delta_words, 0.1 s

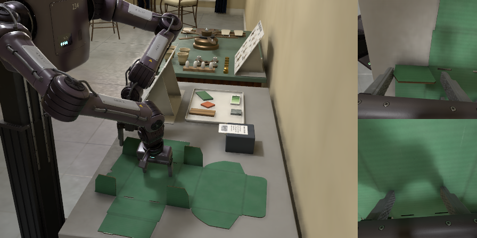R -59 749 1120, 8 94 33, -97 0 23, 84. L -153 709 1237, 0 100 0, 97 0 -23, 87. Base. Camera 1546, 1 44 90, 100 -2 0

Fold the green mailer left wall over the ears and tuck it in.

R left 6 down 11 tipaway 0 open 2 L right 16 up 17 near 4 tipaway 0 close 1 B500500500
